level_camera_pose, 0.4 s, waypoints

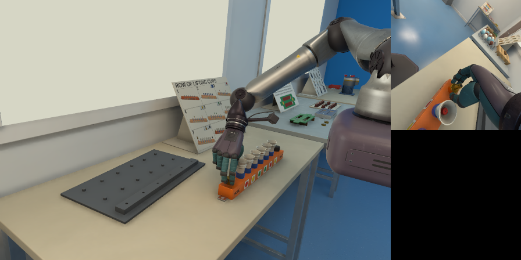R 125 364 740, 1 100 0, -39 0 -92, 22, tips 13 30 124, 24 66 125, 5 66 125, -9 40 62, -21 39 56. Base. Camera 418, 2 29 96, 100 -6 0
R531591435501600500461500408022t500500500i500500500m500500500r500500500l500500500 B500500500

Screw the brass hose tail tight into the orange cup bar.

R531591435500600500521500402029t501495500i500503500m500503500r500500501l500500501
